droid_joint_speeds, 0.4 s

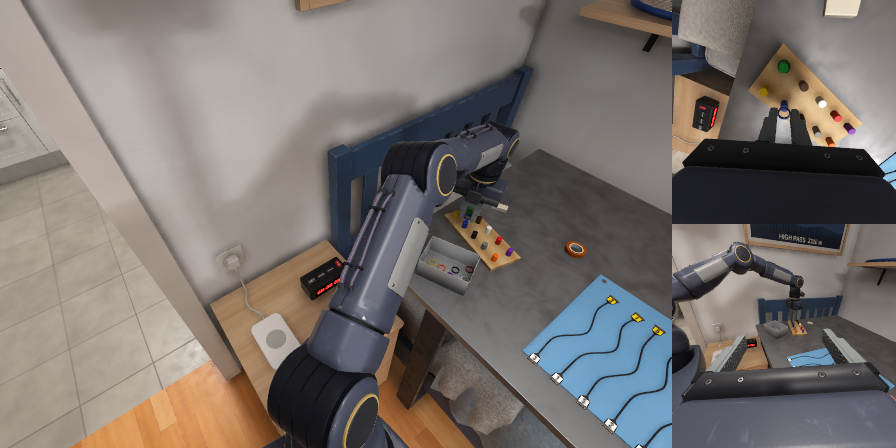R joints 15 16 -2 125 74 74 27, 418 -92 260, 24 97 -7, 96 -23 14, 110. L joints 25 55 5 43 -24 74 12, 624 467 61, 0 0 -100, 49 -87 0, 18. Torso joints 520. Camera 41 72 698, 31 61 -73, 88 -47 -2

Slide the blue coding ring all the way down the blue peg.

[0.00, 0.00, 0.00, 0.00, 0.00, 0.00, 0.00, 0.00, 0.01, 0.01, 0.00, 0.03, 0.00, -0.04, 0.01, 0.89, 0.000]
